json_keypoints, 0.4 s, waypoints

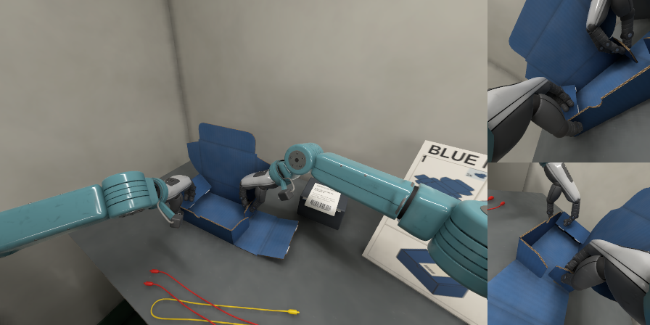R 626 48 844, -5 9 -99, 43 90 6, 0, tips 14 43 123, 19 55 125, 5 54 124. L 601 230 857, 27 6 -96, -95 15 -26, 34, tips 15 -21 125, 21 -71 126, 5 -69 124. Base. Head 8 31. Camera 217 12 1245, 85 12 -52, 13 -99 0
{"right": {"points": [631.9, 36.3, 963.6, 621.5, 38.5, 843.6, 630.2, 56.5, 844.9], "thumb": [13.8, 43.0, 123.1], "index": [18.6, 54.5, 124.8], "middle": [4.6, 54.4, 124.2]}, "left": {"points": [568.8, 223.1, 972.3, 575.2, 234.5, 849.9, 626.9, 226.2, 863.8], "thumb": [14.7, -20.5, 124.6], "index": [21.0, -70.8, 125.5], "middle": [4.5, -68.5, 124.2]}, "base": [0.0, 0.0, 0.000], "head": [0.135, 0.547]}

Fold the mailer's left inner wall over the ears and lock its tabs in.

{"right": {"points": [634.6, 37.7, 948.5, 621.3, 36.6, 828.8, 630.0, 54.5, 829.3], "thumb": [19.6, 72.3, 107.5], "index": [19.5, 34.0, 115.7], "middle": [4.9, 44.0, 118.9]}, "left": {"points": [610.0, 213.3, 954.2, 585.9, 241.6, 837.1, 637.5, 231.3, 835.9], "thumb": [15.0, -22.7, 124.3], "index": [21.0, -70.7, 125.5], "middle": [4.5, -68.7, 124.8]}, "head": [0.125, 0.549]}
